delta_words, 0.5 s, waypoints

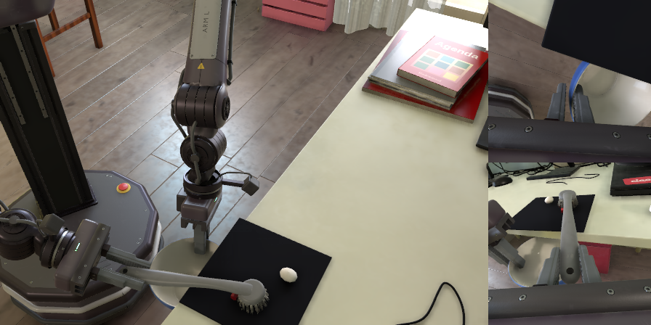R -173 685 441, 94 29 -18, -20 7 -98, 24. L -82 754 552, -6 96 -28, -21 -29 -94, 10. Camera 1474, 0 70 72, 100 0 0

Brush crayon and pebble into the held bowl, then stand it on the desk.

R left 12 away 9 tipleft 1 close 24 L up 1 ccw 1 close 9
